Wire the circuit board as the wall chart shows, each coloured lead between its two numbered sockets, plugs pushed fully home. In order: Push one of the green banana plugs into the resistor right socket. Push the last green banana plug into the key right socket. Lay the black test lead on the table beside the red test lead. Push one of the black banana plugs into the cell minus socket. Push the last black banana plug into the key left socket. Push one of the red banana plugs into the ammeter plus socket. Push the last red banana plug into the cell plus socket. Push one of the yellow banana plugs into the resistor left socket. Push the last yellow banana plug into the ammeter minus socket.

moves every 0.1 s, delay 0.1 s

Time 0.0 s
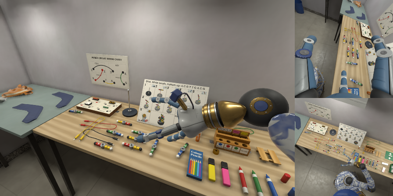C526 R507563332425550542554510584142t500418647i571541647m429541647e586572243 E478526

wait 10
R500498500t500506500i495497500m505497500
R500497500t500512500i490494500m510494500
Rt500511500i490494500m510494500
Rt500509499i491495499m509495499
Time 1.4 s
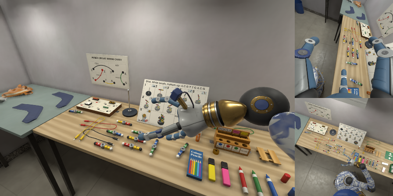C526 R507562332425550542554510584130t500427647i563536647m437536647e586572243 E478526

Rt500506500i491495500m509495500
Rt500505500i490495500m510495500
Rt500506500i490494500m510494500
R500498500t500507500i490494500m510494500
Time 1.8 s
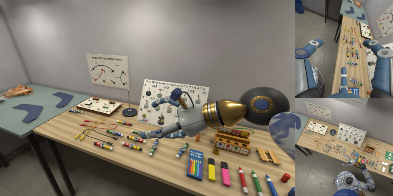C526 R507562332425550542554510584107t500435647i552530647m448530647e585572243 E478526

R500494500t500508500i490494500m510494500e500494500
R500490500t500508500i490494499m510494499e500489500
R500486500t500508500i490494495m510494495e501486500
R500482500t500508500i490494491m510494491e500482500
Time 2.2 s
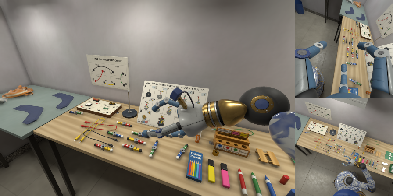C526 R507562332425550542554510584082t500445647i540523646m460523646e585572243 E478526

R500479500t500508500i489494487m511494487e500479500
R500476500t500510496i490494490m510494490e499477501
R500473500t500512492i491495495m510495495e498476501
R500477500t500512489i491495499m509495499e499478501
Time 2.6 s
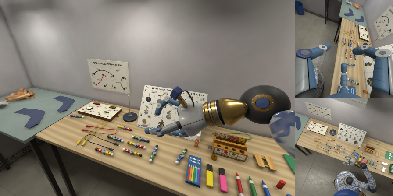C526 R507561332425550542554510584053t500457645i526515633m474515633e585572243 E478526

R500478500t500512490i490494500m510494500e500479500
R500479500t500510493i495497499m505497499e500479500
R500478500t500508497i496497500m504497500e500479500
R500480501t500506499i498499500m502499500e500480500
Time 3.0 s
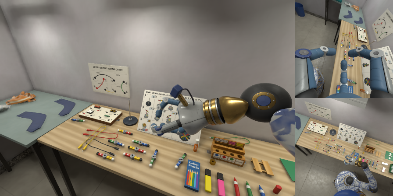C526 R507561332425550542554510584029t500472633i517510633m483510633e585572243 E478526

R500482501t500505500e500481500
R500482500t500505500e501481500
R500480500t500502499i499499499m501499499e501480500
R500477500t500503498i495497497m504497497e500478500
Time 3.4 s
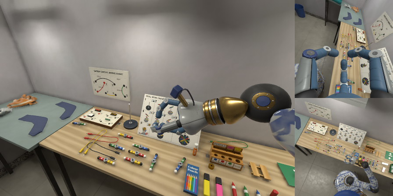C526 R507561332425550542554510584023t500478633i516509633m484509633e585572243 E478526

R500478500t500506497i492495495m508495495e500479500
R500479500t500502501i501501501m499501501e500479500
R500480500t500500501i501501501m499501501e500479499
R500479500t500500502i505503503m495503503e500479499
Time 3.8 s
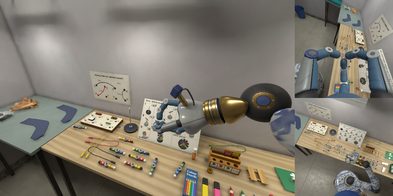C526 R507561332425550542554510584014t500482631i512507631m488507631e585572243 E478526

R500478500e500479500
R500479500e500480500
R500480500e500480500
R500480500e500480500
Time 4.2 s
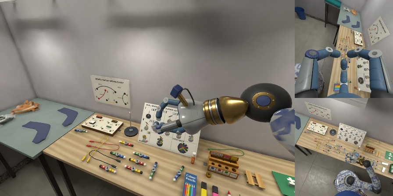C526 R507561332425550542554510584019t500482633i515509633m485509633e585572243 E478526

R500480500e500480500
R500481500e500480500
R500480500e500480500
R500480500e500480500
